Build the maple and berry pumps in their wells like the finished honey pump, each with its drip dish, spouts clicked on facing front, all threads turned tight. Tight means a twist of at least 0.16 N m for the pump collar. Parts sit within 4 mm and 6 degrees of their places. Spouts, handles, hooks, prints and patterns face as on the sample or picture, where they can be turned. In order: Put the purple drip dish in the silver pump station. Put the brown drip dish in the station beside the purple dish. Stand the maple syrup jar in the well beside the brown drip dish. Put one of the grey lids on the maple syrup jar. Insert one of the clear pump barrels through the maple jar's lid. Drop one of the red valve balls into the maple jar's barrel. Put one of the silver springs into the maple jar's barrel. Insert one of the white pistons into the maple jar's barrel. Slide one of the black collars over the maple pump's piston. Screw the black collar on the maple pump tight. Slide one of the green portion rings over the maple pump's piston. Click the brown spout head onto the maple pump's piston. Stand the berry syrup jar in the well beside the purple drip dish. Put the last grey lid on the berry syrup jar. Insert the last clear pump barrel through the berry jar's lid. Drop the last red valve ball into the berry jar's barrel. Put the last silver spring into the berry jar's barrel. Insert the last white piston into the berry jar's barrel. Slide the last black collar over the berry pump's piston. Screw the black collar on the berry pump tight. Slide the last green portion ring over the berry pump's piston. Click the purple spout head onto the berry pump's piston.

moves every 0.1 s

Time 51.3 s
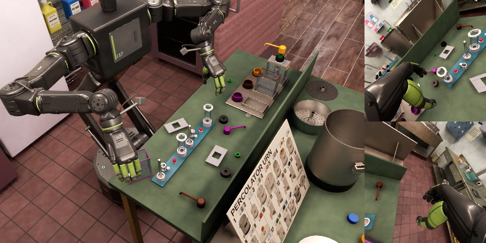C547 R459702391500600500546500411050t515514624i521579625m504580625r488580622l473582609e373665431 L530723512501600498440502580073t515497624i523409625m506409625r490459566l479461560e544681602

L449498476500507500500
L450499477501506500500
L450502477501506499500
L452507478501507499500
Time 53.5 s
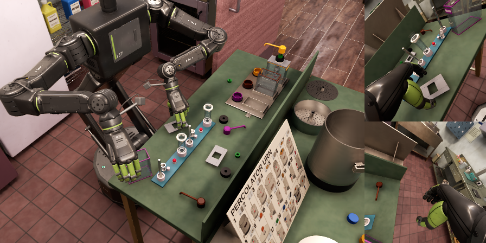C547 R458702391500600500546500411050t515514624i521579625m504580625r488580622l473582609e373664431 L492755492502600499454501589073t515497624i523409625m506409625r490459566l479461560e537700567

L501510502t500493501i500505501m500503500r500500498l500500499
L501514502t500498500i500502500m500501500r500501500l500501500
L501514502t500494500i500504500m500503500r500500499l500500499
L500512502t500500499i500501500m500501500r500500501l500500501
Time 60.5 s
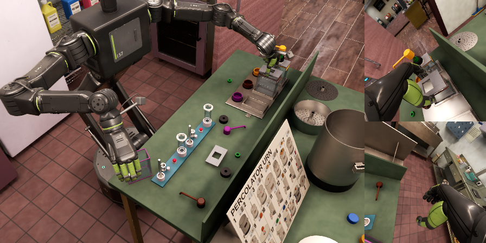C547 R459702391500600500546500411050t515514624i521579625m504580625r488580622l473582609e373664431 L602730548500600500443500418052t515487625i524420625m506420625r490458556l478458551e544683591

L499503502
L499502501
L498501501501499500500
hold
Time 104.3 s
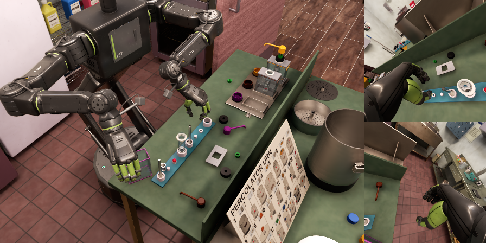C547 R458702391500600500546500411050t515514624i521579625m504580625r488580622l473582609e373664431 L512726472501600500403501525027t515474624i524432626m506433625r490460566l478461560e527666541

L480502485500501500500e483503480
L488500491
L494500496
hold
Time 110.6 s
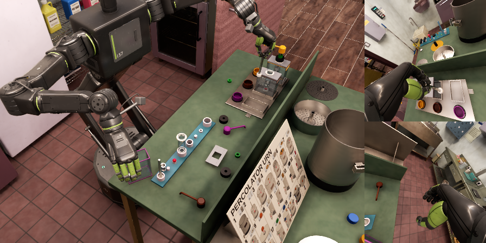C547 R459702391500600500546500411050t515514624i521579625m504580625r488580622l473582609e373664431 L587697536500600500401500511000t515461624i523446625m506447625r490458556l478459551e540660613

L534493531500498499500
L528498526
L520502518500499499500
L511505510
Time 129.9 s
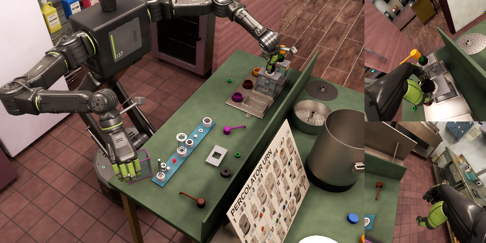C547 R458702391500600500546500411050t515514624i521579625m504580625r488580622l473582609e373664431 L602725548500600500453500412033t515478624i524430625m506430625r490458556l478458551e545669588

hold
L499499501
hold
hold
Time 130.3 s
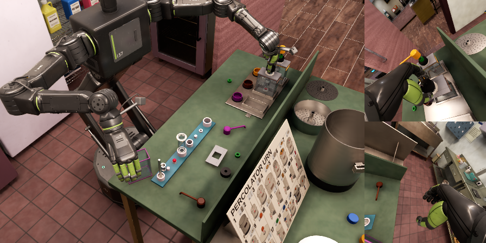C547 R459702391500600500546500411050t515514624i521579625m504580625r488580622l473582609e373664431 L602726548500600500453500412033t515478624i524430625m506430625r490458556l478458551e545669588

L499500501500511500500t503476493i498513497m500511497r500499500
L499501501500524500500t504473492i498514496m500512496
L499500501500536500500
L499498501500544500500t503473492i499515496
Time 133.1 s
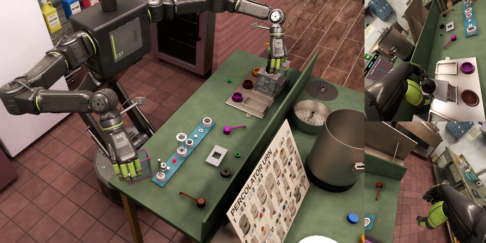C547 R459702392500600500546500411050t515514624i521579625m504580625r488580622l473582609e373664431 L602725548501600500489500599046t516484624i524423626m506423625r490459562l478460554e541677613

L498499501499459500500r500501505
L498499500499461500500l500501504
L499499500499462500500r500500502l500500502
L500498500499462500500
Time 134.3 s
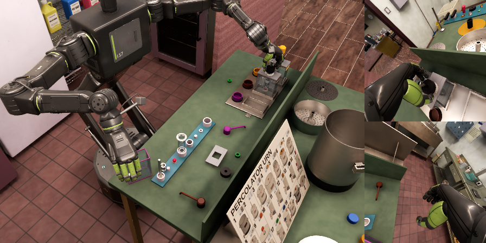C547 R459702391500600500546500411050t515514624i521579625m504580625r488580622l473582609e373664431 L602725548501600500410501456045t515483624i524423626m506423625r490460566l478461559e543673609

L498499500500452500500
L498499501500458500500
L498500501500466501500t500496500i500504500m500504500
L499499501501479501500t500495500i500506500m500505500
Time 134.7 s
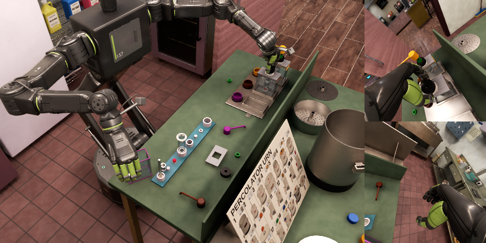C547 R459702391500600500546500411050t515514624i521579625m504580625r488580622l473582609e373664431 L601725548500600501449501414042t515482624i524425626m506425625r490460566l478461559e545674591

L499499501501491500500t500495500m500505500
L499499501500497500500t500495500i500506500m500505500
L499499501t500501500i500501500m500505500
Lt500497499i499503499m500501499
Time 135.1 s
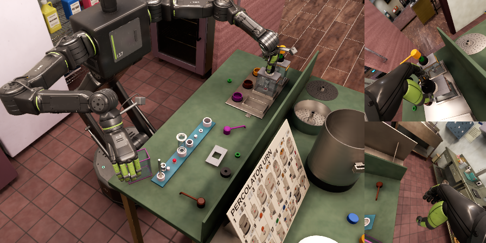C547 R459702392500600500546500411050t515514624i521579625m504580625r488580622l473582609e373664431 L601725548500600501453501412037t515481625i524429626m506430626r490460566l478461559e545674588

Lt501486497i499507498m500505498r500500498l501500499
Lt502475493i498511497m500509496r500500497l501500497
L499499501500501500500t502471492i498513497m500512496
L499500501500509500500t502473492i498514497r500500497
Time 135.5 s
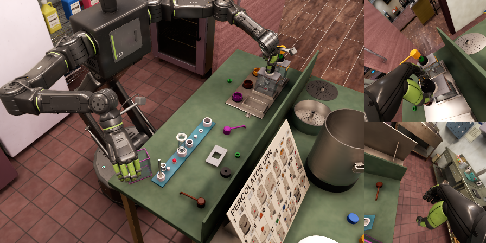C547 R459702391500600500546500411050t515514624i521579625m504580625r488580622l473582609e373664431 L601726548500600501451501413033t516478624i524429625m506430625r490460563l479461557e545674588

L500500501499520500500r500500497l500500498e499495520
L500500502499532500500i498515496m499512496l500500498
L500500502500542500500r500500497l500499498
L500500501500547500500
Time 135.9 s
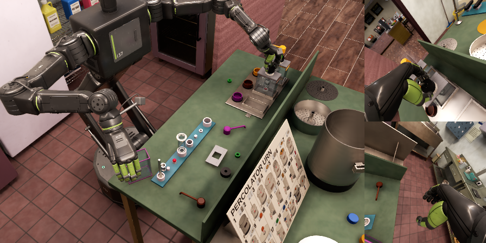C547 R458702391500600500546500411050t515514624i521579625m504580625r488580622l473582609e373664431 L601726548501600501414501449033t516477624i524430625m505430625r490460560l479460554e544672601

L500500501500549500500r500499497l500499498
L500501501500549501500e488500541
L500501501500548501500
L500500501499547500500t501473492r499499498l500499498
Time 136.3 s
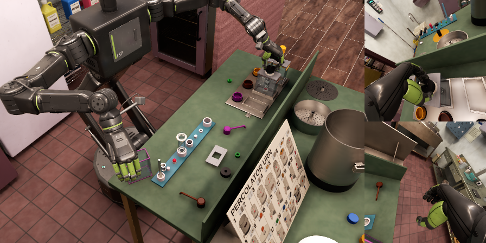C547 R458702392500600500546500411050t515514624i521579625m504580625r488580622l473582609e373664431 L602726548501600501401501511033t516478624i523430625m505430625r490459558l479459553e540673618

L500500501499545500500
L500500500499542500500
L500500500500539500500t500474492r500498499
L500500500500538500500
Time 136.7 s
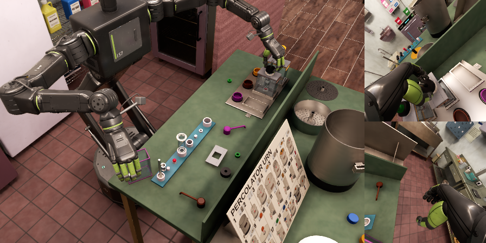C547 R459702392500600500546500411050t515514624i521579625m504580625r488580622l473582609e373664431 L602726548501600500432501573033t516478624i523430625m505430625r490458556l478458551e537674625

L500500500500537500500
L500500500500537500500
L499500501500539500500
L499500501500543500500
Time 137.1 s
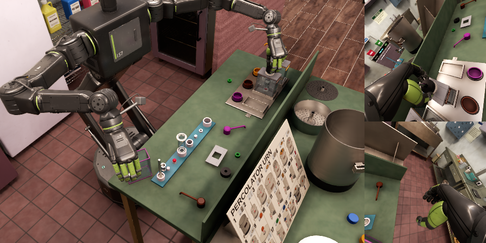C547 R459702392500600500546500411050t515514624i521579625m504580625r488580622l473582609e373664431 L602726548500600499483501599033t515478624i523430625m505430625r490457556l478458551e539677619

L499500501500544500500
L499500500500539500500
L499500500500529500500t500484496i499509498m501507498
L498499501500516499500t500497500i500501500m500501500
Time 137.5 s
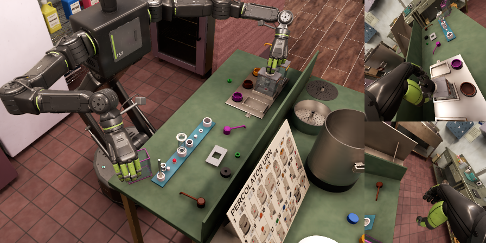C547 R459702391500600500546500411050t515514624i521579625m504580625r488580622l473582609e373664431 L602726547500600497533503594033t515478624i524430625m506430625r490457556l478458551e544679599

L498498501501506499500t500502500i500498500m500498500
L499499501501500500500t500503500i500496500m499496500
L499499501501494500500t500504500i500494500m500494500r500501501l500501501
L499499501501484500500t500504500r500501502
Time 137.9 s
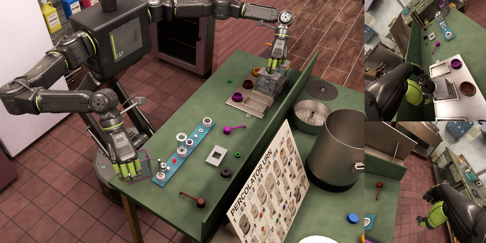C547 R459702391500600500546500411050t515514624i521579625m504580625r488580622l473582609e373664431 L602726547500600499528501596043t515482624i524425625m505425625r490457556l478459551e544678599

L499499501500473500500t500502500m501497500r500502506l501502505
L499499501500463500500r500501504l501501504e488496548
L499498502500458499500r500503504
L499498501499458499500r500501505l501501503
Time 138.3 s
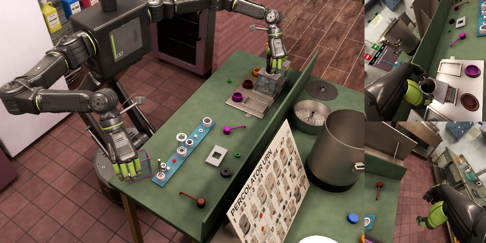C547 R459702392500600500546500411050t515514624i521579625m504580625r488580622l473582609e373664431 L602726548501600500474500596046t515484624i524423625m506423625r490460562l479460555e540677617

L499498499499460500500
L499499499499462500500t500499500l500501503
L499499500499463500500
L499499501499462500500r500500501
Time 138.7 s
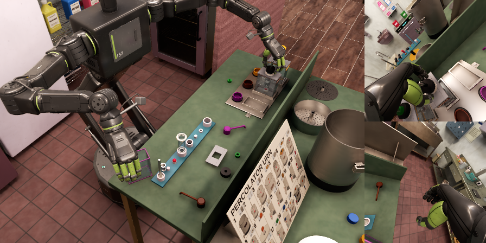C547 R459702391500600500546500411050t515514624i521579625m504580625r488580622l473582609e373664431 L602726548501600499425501567045t515483624i524423625m506423625r490460565l479461559e537675625

L499498501500460500500
L499498501500459500500l500499501
L499499500500456500500
L500499500500453500500
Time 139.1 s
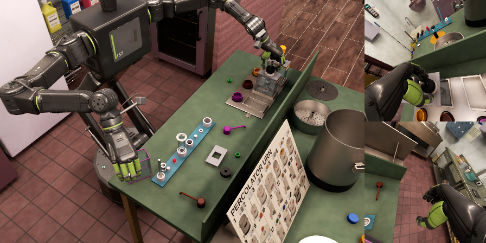C547 R459702392500600500546500411050t515514624i521579625m504580625r488580622l473582609e373664431 L602726548501600500402501518045t515483624i524423625m506423625r490460566l478461560e539675620

L500499501500451500500
L499499501500451500500
Re500500500 L499499501500452500500e510499454
L499499501501452501500
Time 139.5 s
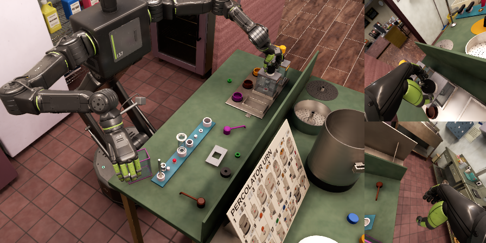C547 R459702391500600500546500411050t515514624i521579625m504580625r488580622l473582609e373664431 L602726548501600500420501440045t515483624i524423625m506423625r490460566l478461560e544675604

L498499501501458501500
L498500500500466500500t500497500i500504500m500503500
L498499501500479500500t500495500i500505500m500504500e501499476
L499499501500491500500i500505500m500504500
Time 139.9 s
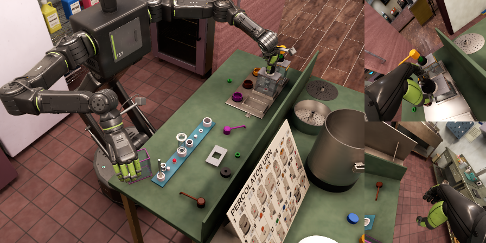C547 R459702391500600500546500411050t515514624i521579625m504580625r488580622l473582609e373664431 L601726548501600500452500413039t515480624i524427625m506426625r490460566l478461560e545676589

L499499502500497500500t500496500i500505500m500504500
Lt500501500i500506500m500504500
Li500501500m500504500
Li500499500m500505500
L499499500500501500500m500502500
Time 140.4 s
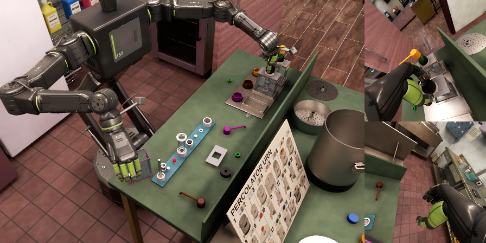C547 R459702391500600500546500411050t515514624i521579625m504580625r488580622l473582609e373664431 L601726548500600500453501412037t515482624i524429626m506431625r490460566l478461560e545676589

L499500500500509500500t500490499i499507499m500503499r500500499l501500499
L500500500500520501500t501481496i499512497m500507497r500500497l501500497
L500500501500532501500
L500500501500542500500t501481495i499511497m500508497r500500497
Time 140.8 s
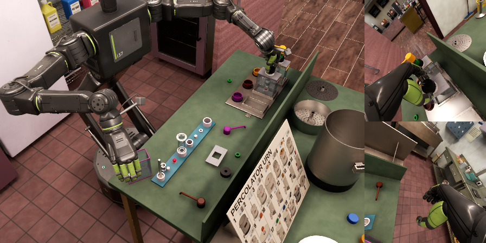C547 R459702391500600500546500411050t515514624i521579625m504580625r488580622l473582609e373664431 L602726548500600501430501429034t515479624i524430625m506431625r490460564l479461557e545675596

L500500501499547500500t501481495m500508497r500500497l501500498e494496545
L499500501499548500500t501478495i498512497m500509497l501500498
L499500500500549500500t501476494i498514497m500511497r500500497l500500498
L499500500500548500500t502474493i498515496m500512496r500500497l500500498
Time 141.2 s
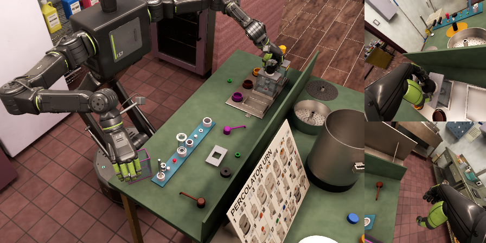C547 R459702392500600500546500411050t515514624i521579625m504580625r488580622l473582609e373664431 L602726548501600501400501493033t515479624i524430625m506431625r490460561l479460555e541675615

L499500500499547500500l500500498
L499500500499545501500r500499497l500499498
L500500501500542500500l500499498
L500500501500539500500
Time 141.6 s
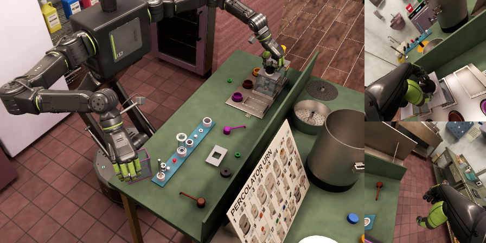C547 R459702392500600500546500411050t515514624i521579625m504580625r488580622l473582609e373664431 L602726548501600500418501557033t515479624i524431625m506432625r491460557l479460553e537676624

L500500500500538500500
L499500500499538500500r499499499l500499499e504501492
L499500500499538500500
L499500501500541500500
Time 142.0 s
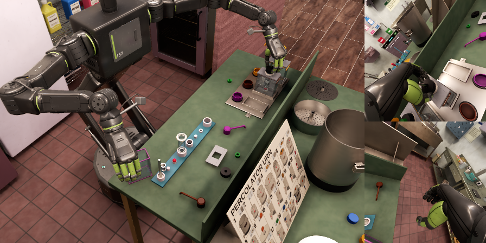C547 R459702392500600500546500411050t515514624i521579625m504580625r488580622l473582609e373664431 L602726548500600499461501592033t515479624i524431625m506432625r490459556l478459551e538677621

L498500500500544500500t502473492r500498499
L498500500500543500500
L499500501500538499500
L499499501500529499500t501485497i499508498m500506498
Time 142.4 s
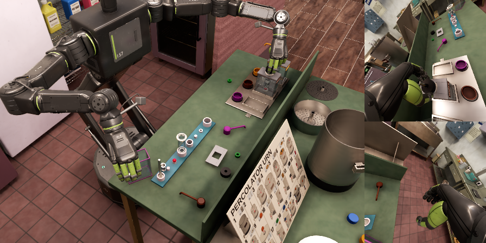C547 R459702392500600500546500411050t515514624i521579625m504580625r488580622l473582609e373664431 L602726547500600498522502598033t515479624i525431625m506432625r490457556l478458551e544679603

L498498501501516500500t500499500i500501500m500501500r500501500
L498498501501505500500t500502500i500498500m500498500
L499498501500499500500t500504500i500496500m500496500
L499499502500492500500t500505500i500493500m500493500r500501502l500501501
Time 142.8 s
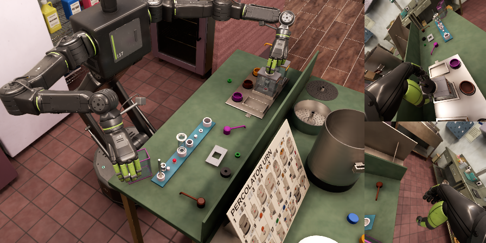C547 R459702391500600500546500411050t515514624i521579625m504580625r488580622l473582609e373664431 L602726547499600498535502594038t515482624i525428625m506430625r490458556l478458551e545679596

L499499501500483499500t500504500i499494500m500492500r500501506l500501504
L499499501500472499500t500501500i499497500m500495500r500501505l500501503e493500544
L499499501500462500500t500498500m500499500l501501505
L499499501500458500500t500498500r500500502l500500503
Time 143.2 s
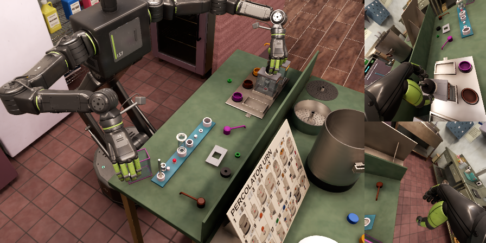C547 R459702392500600500546500411050t515514624i521579625m504580625r488580622l473582609e373664431 L602726548500600499495501600047t515484624i524423626m506423625r490459561l478460555e541679613

L499498500499459500500r500500502l500500503
L499498500499460500500r500500502l500500502
L499498500500461500500r500500502e494491515
L499499500500462500500r500500502
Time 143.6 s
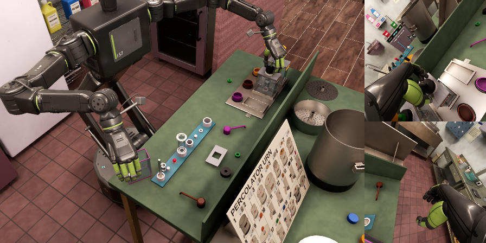C547 R459702392500600500546500411050t515514624i521579625m504580625r488580622l473582609e373664431 L602726548501600500440501580045t515483624i524423626m506424625r490459563l478460558e537676624

L499498500499462500500r500500502l501500501
L499499500500461500500r500500502
L499499500500459500500l500501501
L499499501500455500500l500501501
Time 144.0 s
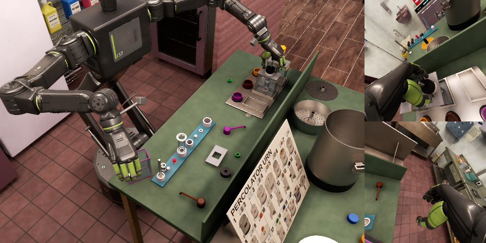C547 R459702392500600500546500411050t515514624i521579625m504580625r488580622l473582609e373664431 L602726548501600500405501532045t515483624i524423626m506424625r490460566l479460559e538675622

L500499501500453500500
L500498501501452500500
L499499501501451500500
L498499500500451500500e510499454
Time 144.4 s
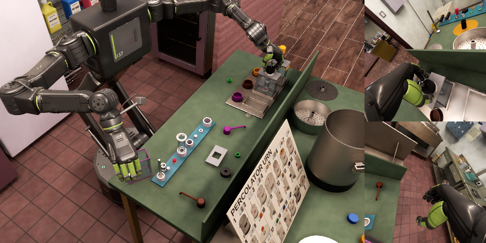C547 R459702391500600500546500411050t515514624i521579625m504580625r488580622l473582609e373664431 L602726548501600500407501462045t515483624i524423626m506424625r490460566l479461560e543676608

L499499500500452500500
L499498501501458500500
L498500501501467501500t500495500i500505500m500504500
L498500501500480501500m500505500
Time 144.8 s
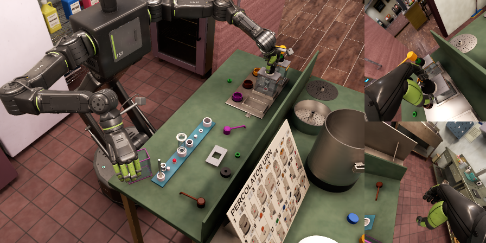C547 R459702391500600500546500411050t515514624i521579625m504580625r488580622l473582609e373664431 L602726548500600500447500416043t515483624i524424626m506424625r490460566l479461560e545676590

L499499501500492500500t500495500i500505500
L499499502t500496500i500505500m500505500
Lt500501500i500501500m500505500
L499499501500500500500t500492499i499504499m500503499r500500499l500500499
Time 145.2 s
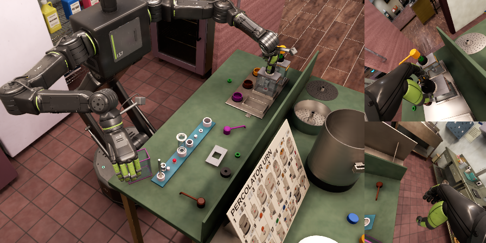C547 R459702392500600500546500411050t515514624i521579625m504580625r488580622l473582609e373664431 L601726548500600501453500412036t515480625i524429626m506429626r490460566l479461560e545677588

Lt501481496i499509498m500506498r500500497l501500497
L499499500500501500500t502471492i498513497m500510496
L499500501500510500500m500511496r500500497l501499497
L500500501500522500500t502473491i498515496m500514495r500500497l501500497e500496521
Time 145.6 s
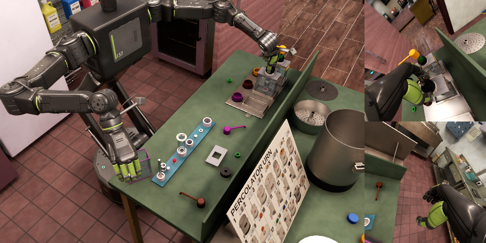C547 R459702391500600500546500411050t515514624i521579625m504580625r488580622l473582609e373664431 L601726548500600501451501413033t516477624i524429625m506429625r490460563l479461557e545677590

L500500502500534500500t502473492
L500500502499543500500t501473492r500500497l500500498
L500500501499547501500
L500500501500548500500r500500497l500500498e491497543
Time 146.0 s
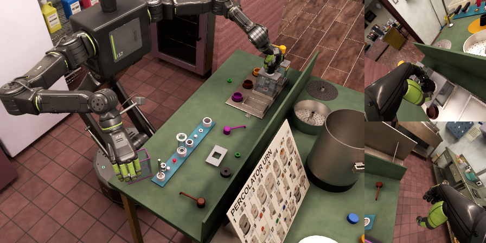C547 R458702391500600500546500411050t515514624i521579625m504580625r488580622l473582609e373664431 L602726548500600500409500459033t516477624i524430625m506430625r491460560l479461554e543675607

L500501501500549500500
L500501501500548500500m500512496r499499498l500499498
L500500501499547500500
L500501500499545500500
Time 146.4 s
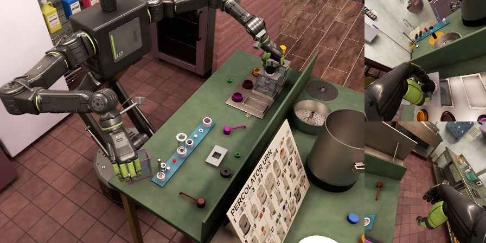C547 R458702392500600500546500411050t515514624i521579625m504580625r488580622l473582609e373664431 L602726548501600500404501529033t516477624i524430625m506430625r490459557l479460552e538675622

L500500500499542500500m500513496r500499499l500499499
L500500500499539500500
L500500500500538500500
L499500500500538500500r500498499l500499499
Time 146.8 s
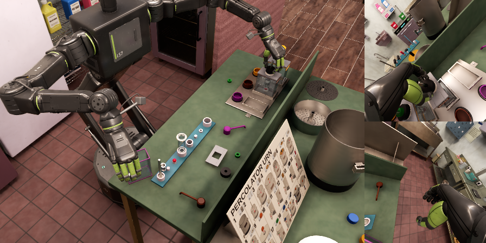C547 R459702392500600500546500411050t515514624i521579625m504580625r488580622l473582609e373664431 L602726548501600499433501574033t516477624i524430625m506430625r490458557l478459551e537677624

L499501500500539500500
L499500500500541500500e510504474
L499500500500544500500
L499500500500543500500
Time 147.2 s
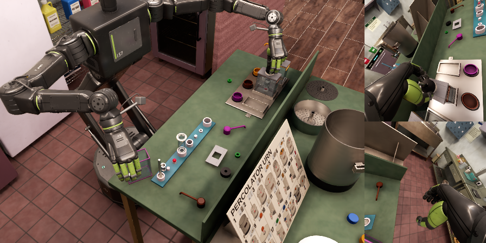C547 R459702392500600500546500411050t515514624i521579625m504580625r488580622l473582609e373664431 L602726548501600499495501600033t516478624i524430625m506430625r490457556l478458550e541679613

L499500500500537500500
L499500500500527500500t500486497i499507499m500506498
L498499500500514500500t499500500i500501500m500501500
Lt500502500i500498500m500498500
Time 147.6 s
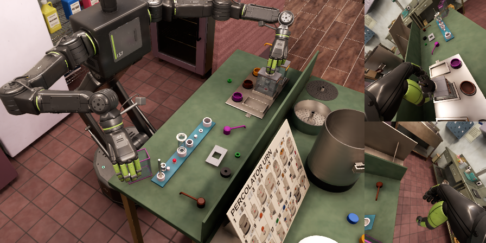C547 R459702391500600500546500411050t515514624i521579625m504580625r488580622l473582609e373664431 L602726547500600497533503594034t516478625i524429625m506430625r490457556l478458550e544679596

L498499501501499500500t500503500i500496500m500496500
L499499501501492500500t500505500i500493500m500493500r500501502l500501501
L499499501501482500500t499504500i500495500r500504504l501502505
L499499501500471500500t499502500i500498500m500497500r500501505l500502504e493498543
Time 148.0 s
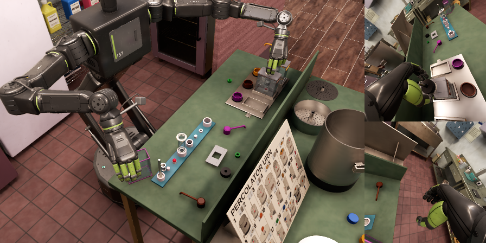C547 R459702391500600500546500411050t515514624i521579625m504580625r488580622l473582609e373664431 L602726547500600498527501596044t516483625i524424626m506425625r490457557l478459551e544679603

L499499502500461500500t499500500r500501503l501502506
L499498502499457500500r500499505
L499498500499459499500t500499500l501500504
L499499499499461500500l500500502
